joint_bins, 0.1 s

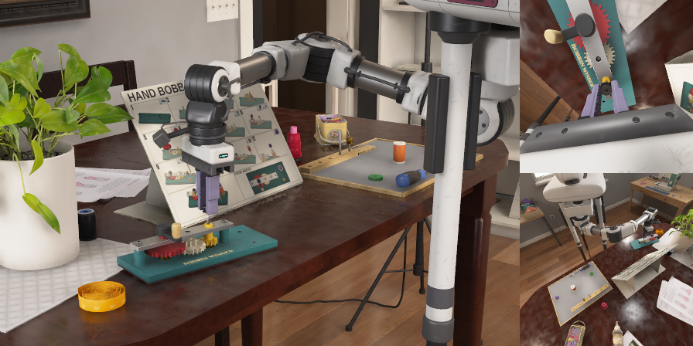R joints -38 105 -91 92 -76 89 28, 292 545 97, 2 1 -100, 98 20 2, 20. Torso joints 660. Base. Camera -1139 999 583, 90 -35 -27, -37 -93 -1

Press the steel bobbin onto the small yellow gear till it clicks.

128 127 127 128 127 127 128 1 128 128 128 128
